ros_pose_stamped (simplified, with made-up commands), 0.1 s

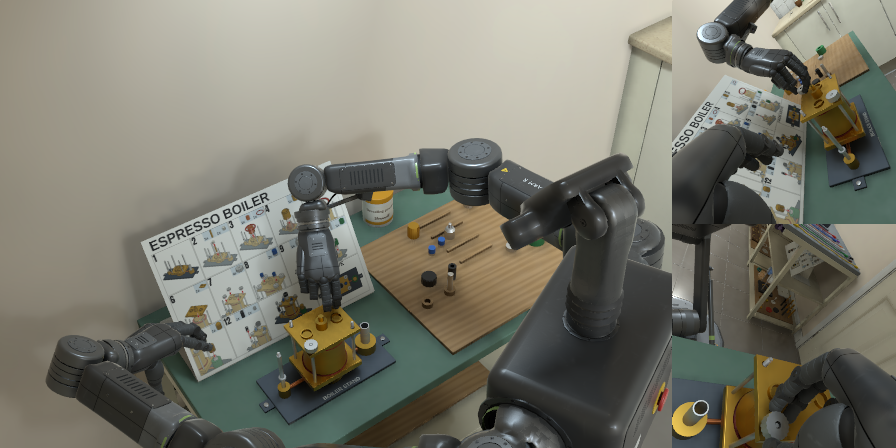R 509 -112 157, -3 3 -100, -65 76 4, 20, tips 14 29 125, 23 64 126, 6 64 126, -10 40 66, -22 39 59. L 596 195 208, -4 -28 -96, 10 95 -28, 96, tips 15 12 123, 21 -106 124, 4 -106 125, -13 -107 122, -28 -104 102. Base. Camera -147 727 1281, 45 -60 -66, -83 -56 -6
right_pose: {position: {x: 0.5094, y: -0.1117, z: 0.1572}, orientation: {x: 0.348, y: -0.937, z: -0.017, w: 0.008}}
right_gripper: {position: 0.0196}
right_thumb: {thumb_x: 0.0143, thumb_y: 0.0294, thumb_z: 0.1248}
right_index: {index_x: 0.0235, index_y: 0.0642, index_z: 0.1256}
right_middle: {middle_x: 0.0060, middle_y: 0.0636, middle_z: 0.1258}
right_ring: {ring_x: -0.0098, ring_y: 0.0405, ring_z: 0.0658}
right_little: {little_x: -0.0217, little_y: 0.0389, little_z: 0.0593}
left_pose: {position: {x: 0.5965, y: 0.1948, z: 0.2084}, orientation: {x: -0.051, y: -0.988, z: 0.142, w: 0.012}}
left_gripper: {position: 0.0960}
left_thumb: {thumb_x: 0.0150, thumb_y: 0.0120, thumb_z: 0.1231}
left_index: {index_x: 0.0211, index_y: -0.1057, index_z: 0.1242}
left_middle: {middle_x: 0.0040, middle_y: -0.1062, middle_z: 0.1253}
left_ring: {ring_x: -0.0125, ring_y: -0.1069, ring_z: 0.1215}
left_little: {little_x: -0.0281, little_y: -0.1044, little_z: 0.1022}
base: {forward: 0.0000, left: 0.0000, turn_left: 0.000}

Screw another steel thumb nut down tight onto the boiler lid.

right_pose: {position: {x: 0.5091, y: -0.1116, z: 0.1559}, orientation: {x: 0.187, y: -0.982, z: -0.014, w: 0.003}}
right_gripper: {position: 0.0022}
right_thumb: {thumb_x: 0.0168, thumb_y: 0.0474, thumb_z: 0.1193}
right_index: {index_x: 0.0225, index_y: 0.0576, index_z: 0.1230}
right_middle: {middle_x: 0.0060, middle_y: 0.0565, middle_z: 0.1222}
right_ring: {ring_x: -0.0098, ring_y: 0.0405, ring_z: 0.0628}
right_little: {little_x: -0.0207, little_y: 0.0389, little_z: 0.0563}
left_pose: {position: {x: 0.5966, y: 0.1946, z: 0.2083}, orientation: {x: -0.051, y: -0.988, z: 0.143, w: 0.012}}
base: {forward: -0.0001, left: -0.0001, turn_left: 0.000}
